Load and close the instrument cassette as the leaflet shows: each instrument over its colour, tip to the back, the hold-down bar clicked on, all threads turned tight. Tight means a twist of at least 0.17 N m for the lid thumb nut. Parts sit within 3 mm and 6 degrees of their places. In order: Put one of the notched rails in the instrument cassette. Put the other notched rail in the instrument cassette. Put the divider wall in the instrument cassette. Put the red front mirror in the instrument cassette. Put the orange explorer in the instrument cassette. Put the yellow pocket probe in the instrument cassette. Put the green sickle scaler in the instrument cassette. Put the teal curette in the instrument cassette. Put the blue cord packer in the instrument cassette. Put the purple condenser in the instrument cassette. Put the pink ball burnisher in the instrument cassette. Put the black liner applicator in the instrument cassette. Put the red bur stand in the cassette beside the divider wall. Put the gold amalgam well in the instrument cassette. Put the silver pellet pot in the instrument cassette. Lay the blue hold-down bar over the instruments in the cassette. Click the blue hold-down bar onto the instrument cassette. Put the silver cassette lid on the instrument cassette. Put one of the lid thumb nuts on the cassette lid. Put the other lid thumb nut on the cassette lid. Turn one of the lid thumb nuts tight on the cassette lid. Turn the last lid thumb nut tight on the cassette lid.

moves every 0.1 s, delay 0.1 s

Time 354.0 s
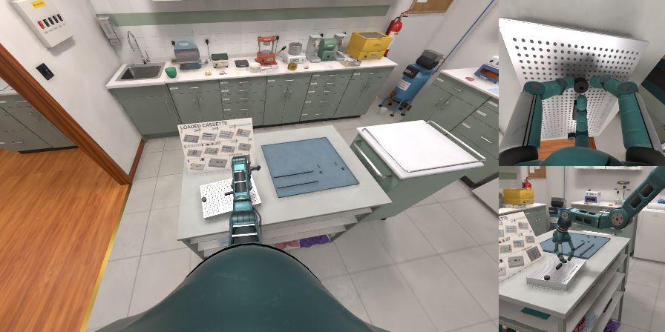C550 R492695370497598481489481402030t500477652i520512652m479512652e496631298

Rt500504500i496498500m504498500
R501501500500502499500
R501501500500504499500i496498500
R500500500500509500500t500499500i496498500m504498500
R500500499499527500500i496498500m504498500
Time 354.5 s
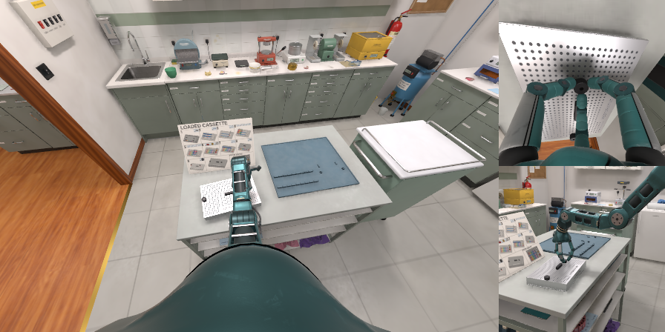C550 R492695370496598481482481404023t500480652i516510652m483510652e496631298

R501500499499546500500i499499500m504498500
R502500499500554500500t500505498i497498498m503498498
R501500500500555500500t500509497i493496496m507496496
R501499500500555499500t500512496i489493494m511493493
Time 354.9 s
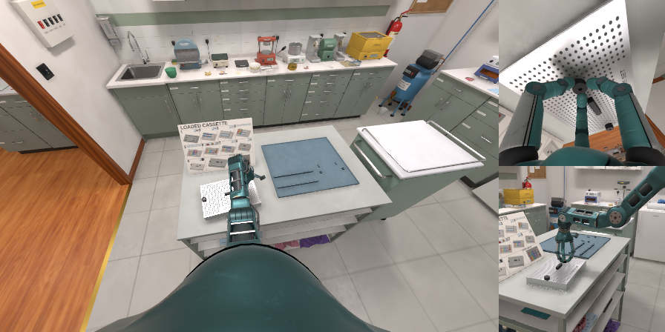C550 R492695369485598487427480434021t500479652i515508652m484509653e495630299

R501499500500556499500t500510496i490494494m511493493
R501499500500556500500i491494495m511493493
R501499499500555500500i491494495m511493494
R501499499500555500500i491494495m511493494
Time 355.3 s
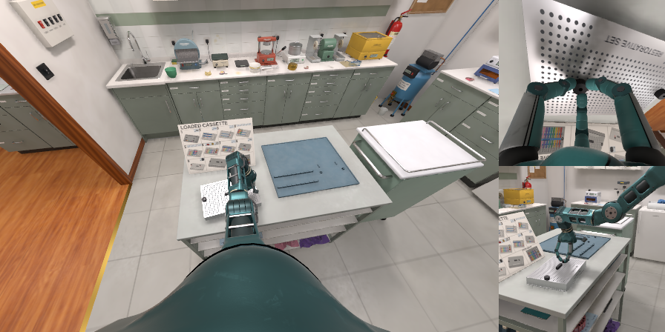C550 R492695369480598502402480510019t500481652i514508651m484509652e494625304

R501499499499555500500
R501499499499555500500
R500499499500556500500
R500499498500556501500i491494495m511492494
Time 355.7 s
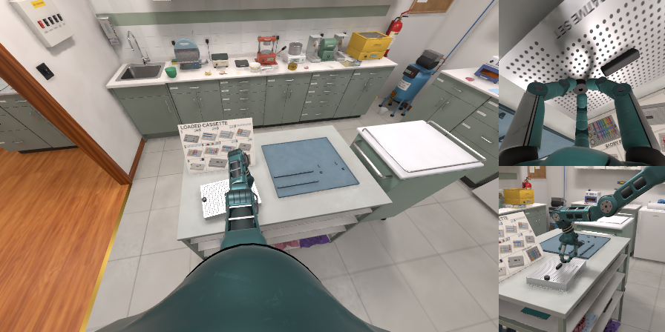C551 R492695369489598516442481579019t500481652i514508652m484509652e494619310

R500499498500556501500i491494495m511492494
R500499498500556501500i491494495m511492494
R500499498500555502500i491494495m511492494
R500499498500555502500i491494495m511492494
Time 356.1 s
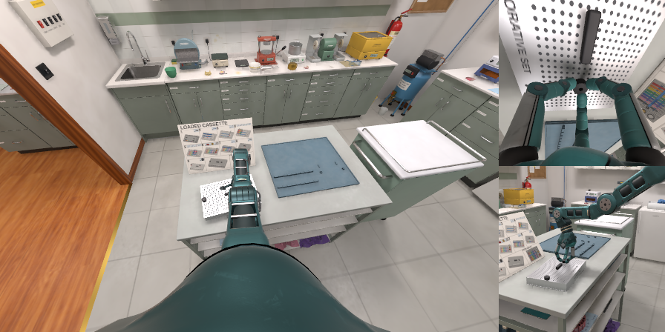C551 R492695369505598520520480596019t500481652i514508652m485509652e496617311

R500499499500556501500i491494495m510492494
R499499499500556501500i490493495m510492494
R499499499501556501500i490493495m510492494
R499499499501556501500i490493495m510492494
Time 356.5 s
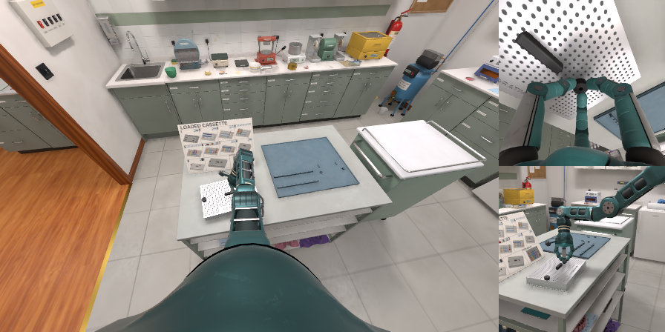C551 R492695369518598509584480550019t500481652i515508652m485509652e498621308

R499499499501556502500i490493494m510492494
R499499500501556501500i490493494m509492494
R499499500501556501500i490493494m509492494
R499499500501556501500i491493495m509492494
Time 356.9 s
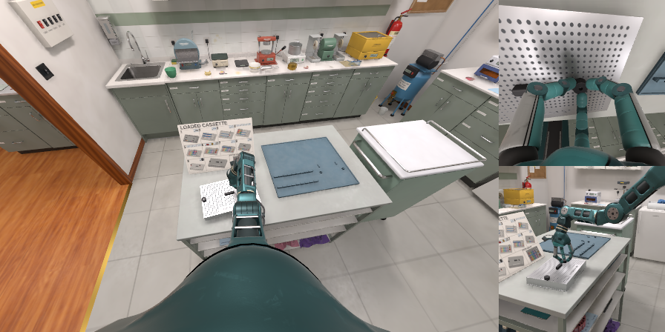C551 R492695369519598493593479470019t500480652i514508652m485508652e499626303

R499499500501556500500i491493495m509492495
R499499500502555500500i491493495m509492495
R500499500502551500500i492493495m508492495
R499499501502532500500i492493495m509492494
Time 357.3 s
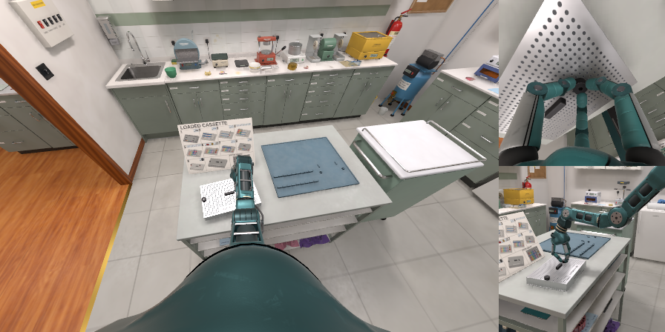C551 R492695369508598482541480411019t500480652i514508651m485508652e498630298

R499499501501512500500i492493495m508492494
Ri492493496m508492495
Rt500510496i492493496m508492495
Rt500508497i494495497m506494496
R498498501501499500500t500502499i498498499m502498499
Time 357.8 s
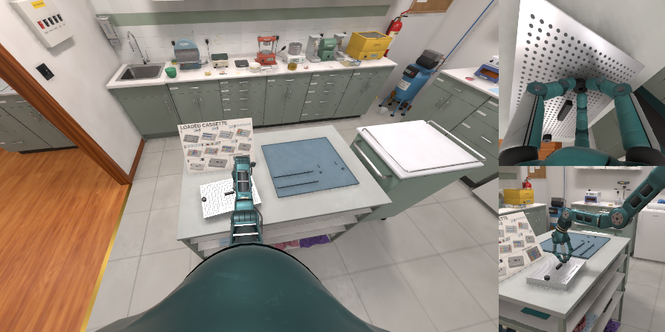C550 R492695369504598481523480405019t500480652i514508652m485509652e497631298

R499498501500497500500t500499500i500500499m499500500
R499498501500491500500t500498500i501500500
R499499500500484500500t500498500i501501500m498501500
R499500499500468500500t500497500i501501500m498501500
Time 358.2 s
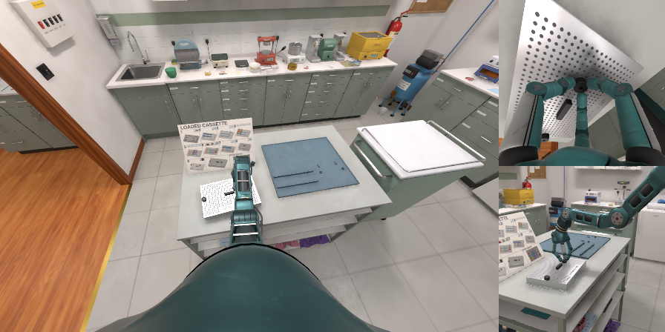C550 R492695370506598482532481407022t500479652i516509652m484509652e497631298

R499500499500453500500t500499500i501501499
R499500500500447500500
R499500500500446501500i501501500m499501500
R500500499500445501500i503502500m498501500
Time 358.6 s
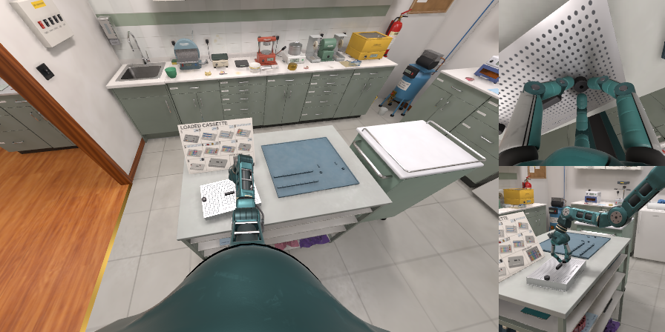C550 R491695370517598490584480449025t500477652i517510651m483510652e499628301

R500500499500445500500
R500500499500446500500i502501500
R500500499499446500500t500499500m499501500
R501500499499445500500i501501501
